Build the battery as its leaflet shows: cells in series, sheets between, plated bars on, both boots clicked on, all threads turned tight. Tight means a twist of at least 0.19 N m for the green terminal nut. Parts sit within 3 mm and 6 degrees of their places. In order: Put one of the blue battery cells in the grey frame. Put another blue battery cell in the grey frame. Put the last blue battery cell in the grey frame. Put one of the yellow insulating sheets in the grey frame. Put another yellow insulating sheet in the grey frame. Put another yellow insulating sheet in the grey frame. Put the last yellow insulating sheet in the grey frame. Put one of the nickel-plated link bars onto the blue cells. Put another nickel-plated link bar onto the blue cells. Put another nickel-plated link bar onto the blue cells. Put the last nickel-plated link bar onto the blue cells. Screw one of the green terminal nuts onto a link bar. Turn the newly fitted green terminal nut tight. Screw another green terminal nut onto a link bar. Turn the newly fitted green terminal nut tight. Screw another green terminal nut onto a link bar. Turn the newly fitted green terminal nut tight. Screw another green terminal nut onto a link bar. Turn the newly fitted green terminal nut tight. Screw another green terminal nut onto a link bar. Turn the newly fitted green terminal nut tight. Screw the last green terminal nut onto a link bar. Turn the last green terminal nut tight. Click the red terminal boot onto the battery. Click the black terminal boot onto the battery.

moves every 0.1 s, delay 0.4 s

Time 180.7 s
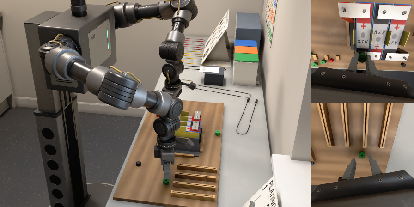C528 R512734550499600500509500400038e475629518 L519717634500600500455500411023e532609681

L499500501500564500500
L500500501500564500500e501501502
L500500501500564500500
L500500501500566500500e499499499
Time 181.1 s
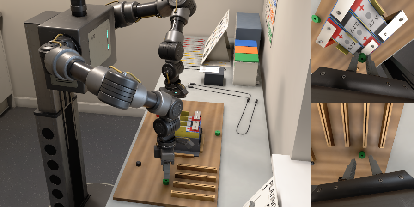C528 R512734550499600500509500400038e475629518 L519717634500600500403500476023e530605678

L500500501500565500500e501501501
L500500500500565500500
L500500500500563500500
L500500500500558500500
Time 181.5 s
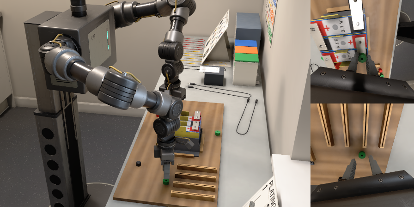C528 R512734550499600500509500400038e475629518 L519717634500600500419500558023e529604678

L500500500500551500500
L500500500500532500500
L500500500500514500500
hold
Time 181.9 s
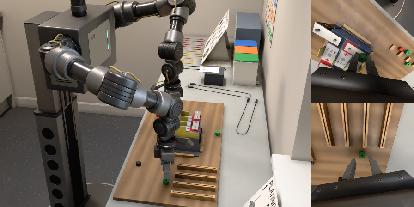C528 R512734551499600500509500400038e475629518 L519717634500600500491500600023e529603678

hold
hold
L500500500500482500510
L500500500500463500508
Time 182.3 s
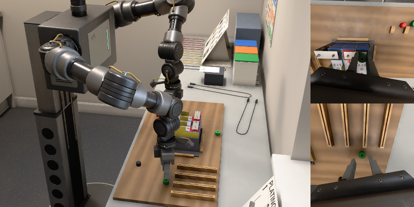C528 R512734551499600500509500400038e475629518 L519717635500600500538500593023e528601676

L501500500500447500500
L501500500500439500500e506509507
L500500500500436500500
L500500500500434500500
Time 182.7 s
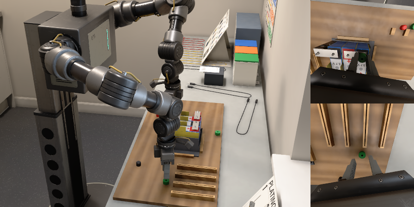C528 R512734551499600500509500400038e475629518 L519717635500600500525500597023e528602676

L500500500500435500500
L500500500500434500500e506511507
L500500500500434500500
L500500500500435500500
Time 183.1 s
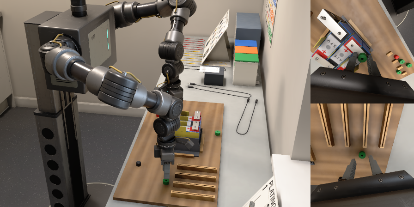C528 R512734551499600500509500400038e475629518 L519717634500600500448500586031e530606679

L500500500500435500500
L500500500500435500500e504511505
L500500501500435500500
L500500501500435500500
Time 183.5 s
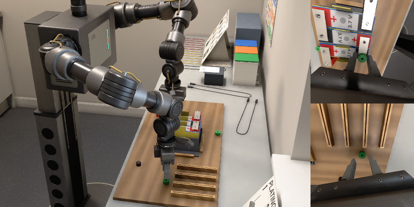C528 R512734551499600500509500400038e475629518 L519717634500600500401500515031e532610682

L500500500500434500500
L500500500500435500500e503509504
L500500501500435500500
L500500501501435500500
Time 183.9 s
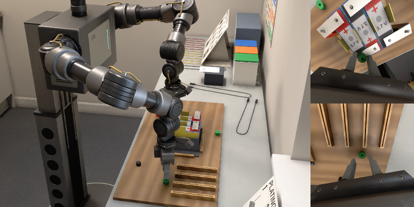C528 R512734551499600500509500400038e475629518 L519717634500600500425500434031e534615684

L499500501501435500500
L500500500500435500500e501507501
L500500500500435500500e500498500
L500500500500436500500
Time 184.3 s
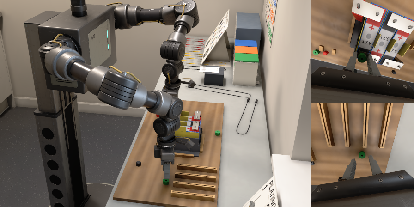C528 R512734551499600500509500400038e475629518 L519717635500600500502500400031e536619686

L499500500500441500500e500502500
L499500500500453500481e500496500
L500500500500486500500e498488497
L500499500500521500500
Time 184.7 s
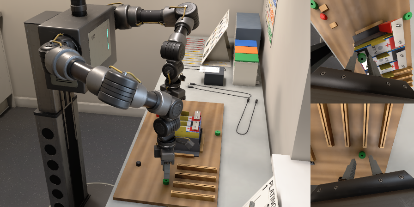C528 R512734551499600500509500400038e475629518 L520717635500600500577500437031e536622687

L500500500500548500500
L500500500500559500500e497489496
L500500500500564500500
L500500500500565500500
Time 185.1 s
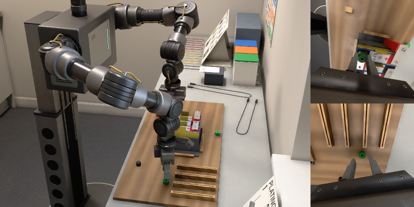C528 R512734551499600500509500400038e475629518 L519717635500600500597500475023e536621686

L500500500500565500500e496487495
L499500500500564500500
L499500500500563500500
L499500500500564500500
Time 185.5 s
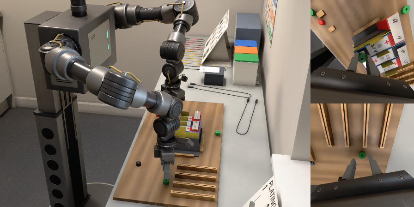C528 R512734551499600500509500400038e475629518 L519717635500600500552500415023e535617685

L499500500500564500500e494487492
L499500500500564500500
L499500500500564500500
L499500500500562500500
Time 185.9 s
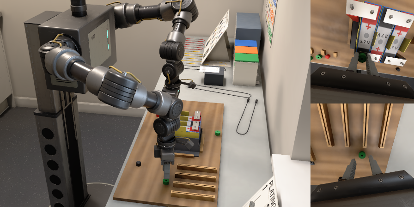C528 R512734550499600500509500400038e475629518 L520717634500600500470500405023e533612683

L500500500500555499500e494489493
L500500500500545500500
L500500500500537500500
L500500500500531500500
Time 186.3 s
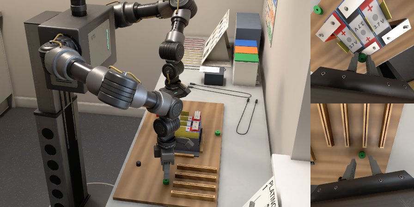C528 R512734550499600500509500400038e475629518 L519717634500600500408500461023e531608680

L500500500500526500500e502503503
L500500500500522500500
L500500500499519500500
L500500500500517500500
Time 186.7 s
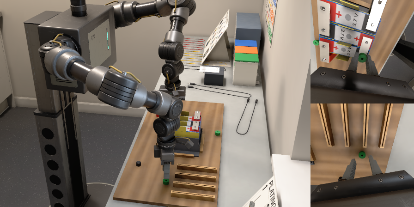C528 R512734551499600500509500400038e475629518 L519717634500600500401500517022e529604678

L500500500500516500500
L500500500500514500500
L500500500500510500500
hold
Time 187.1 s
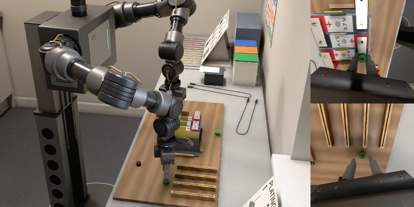C528 R512734551499600500509500400038e475629518 L519717634500600500410500543022e530605678

hold
hold
L500500500500502500510
L500500500500502500509
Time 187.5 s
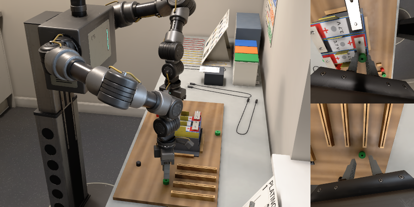C528 R512734551499600500509500400038e475629518 L519717634500600500416500555022e529604678

hold
hold
hold
hold
hold
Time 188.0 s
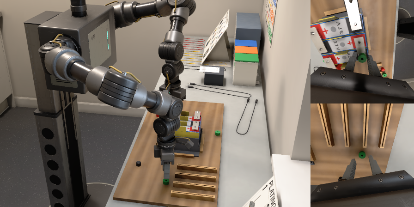C528 R512734551499600500509500400038e475629518 L519717634500600500417500556032e529604678

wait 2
R500506500 L500495501500498500500
R500512500 L499490502500496500507
R500520501 L500483506500488500500
R501524501500499499500 L499478512500478500500
R501521501e499521500 L500477521500465500500
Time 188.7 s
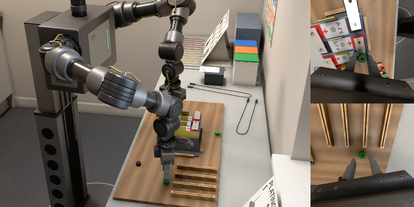C528 R512734551499600500509500400038e475629518 L519717634500600500417500556031e529604678

R500513500e498517499 L499481529500456500500
R500506500e498510499 L500489538500449500500
Re500503500 L499498543500447500500
L499507548500445500500
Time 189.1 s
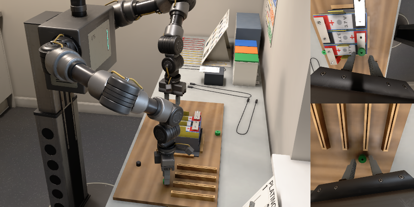C528 R512742551500600500510500400038e476634519 L519710637500600500408500538038e529600682

L499513550500444501500e510511541
L499516550500445501500e512522546
L499519551500445500500e512528551
L498523552500445500500e510538556
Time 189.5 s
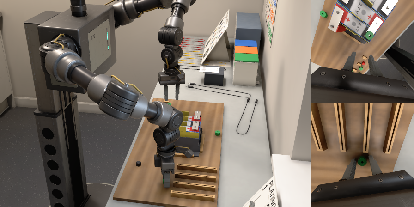C528 R512744551500600500510500400038e475638519 L519707652500600500404500472038e532597695

L499524551500446500500e505535555
L498525549500445501500e500538555
L499526548501445500500e496538555
L499526544501446500500
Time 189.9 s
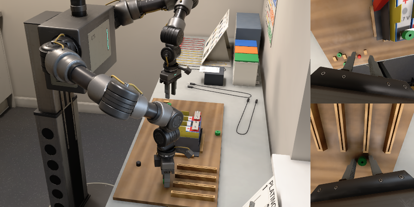C528 R512744551500600500510500400038e475638519 L518713671500600499448500414038e537605714

L499525540501447500500e488536550
L499523533500452500500e488530541
L499520525500461500500
L500513514500474500500
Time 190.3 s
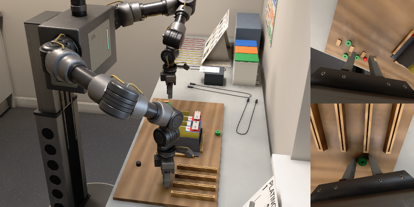C528 R512744551500600500510500400038e475638519 L517723690500600499518499402038e537620736

L500509507500484500500
hold
L500501501500497500500
hold
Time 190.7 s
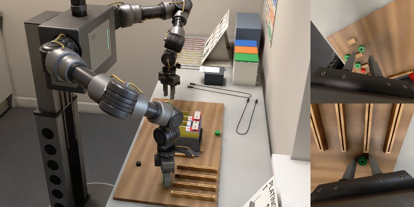C528 R512744551500600500510500400038e475638519 L517732702500600499570500429038e532631752

hold
hold
R500500500500500500462
hold
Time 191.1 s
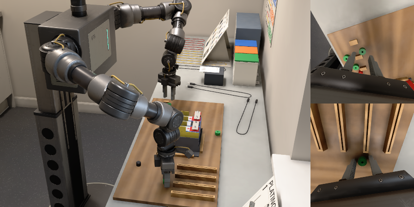C528 R512744551500600500510500400038e475638519 L517733703500600499577500437038e531633754

hold
hold
hold
hold
hold
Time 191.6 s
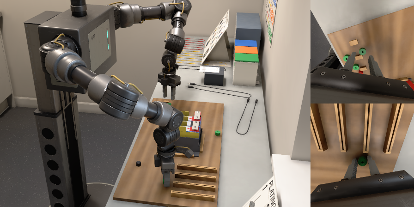C528 R512744551500600500510500400025e475638519 L517733703500600499577500437038e531633754

hold
R499497500500499500500
R500493502500496500500
R500486506500489500500
R501480512500481500500
R502473519500472500500
R502469527500463500500
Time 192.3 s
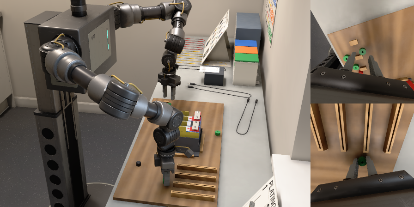C528 R512744551500600500511500401024e475638519 L517733703500600499577500437038e531633754

R502466535500455500500
R503466542500450501500
R504467547500447501500
R504469549500448501500e524471534
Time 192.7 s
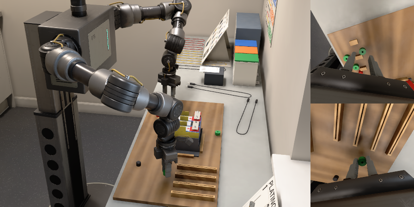C528 R512735556500600500538500408024e477632520 L517733703500600499577500437038e531633754

R504471551500447500500
R503474550500448500500
R503478550501448500500
R503481549501448501500
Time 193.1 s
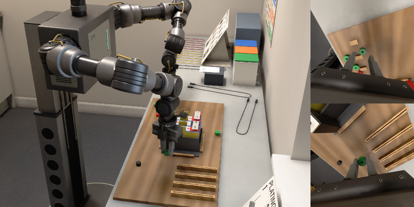C528 R513723572500600500587500451024e483622528 L517733703500600499577500437038e531633754

R504485548500447500500e517482542
R504490545500448500500e515485542
R503496538500453500500e512491536
R502502530500459500500e510498530
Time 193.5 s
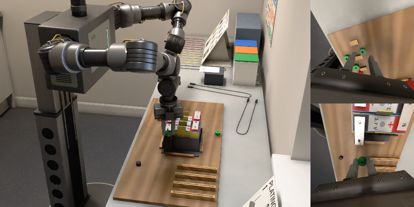C528 R514713592500600500598500519024e492613542 L517733703500600499577500437038e531633754

R501506521501468500500e507500522
R500508513501476500500e505502515
R500507507500486500500e503502507
R501504503500493500500e502503503
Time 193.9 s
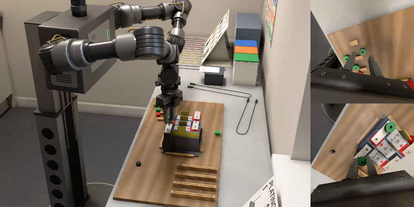C528 R516710608500600500565500576024e497607558 L517733703500600499577500437038e531633754

R500503501
R500501500
hold
hold
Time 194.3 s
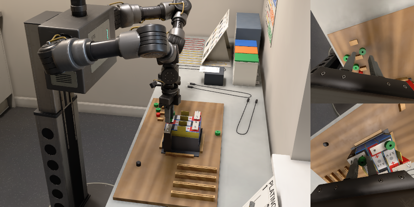C528 R516712613500600500541500591024e500607565 L517733703500600499577500437038e531633754

hold
R499500500
R499501501
R499503501
R499505501
R499506500
R500506500
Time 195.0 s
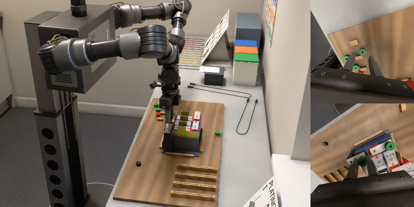C528 R516713613500600500540500592024e500608565 L517733703500600499577500437038e531633754

R500505499
R500505500
R499504500
R500500500
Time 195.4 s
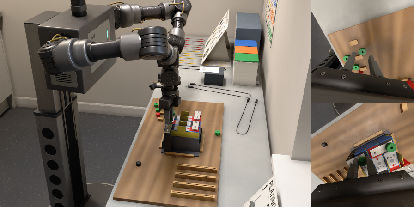C528 R515715614500600500540500592024e500609565 L517733703500600499577500437038e531633754

hold
hold
hold
hold
